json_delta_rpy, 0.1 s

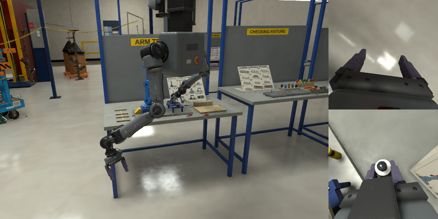R 516 -502 792, 64 29 -71, 42 -91 0, 40. L 72 530 669, -42 -4 -91, 9 99 -8, 94. Base. Camera -893 1245 1456, 61 -73 -31, -77 -64 -2

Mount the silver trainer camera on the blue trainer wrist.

{"right": {"position": {"x": -0.1, "y": -0.1, "z": 3.0}, "grip": 0.01}}
